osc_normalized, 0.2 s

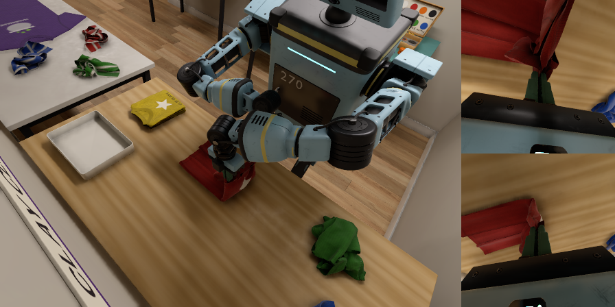R 327 8 158, 17 14 -98, -1 99 14, 3. L 459 -1 154, -8 13 -99, 0 99 13, 4. Base. Camera 831 268 844, -51 -37 -78, -68 73 10

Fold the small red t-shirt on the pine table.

[-0.001, -0.104, 0.033, 0.042, 0.006, -0.001, 1.00, 0.002, -0.092, 0.031, 0.026, 0.008, -0.013, 0.90, 0.000, 0.000, 0.000]
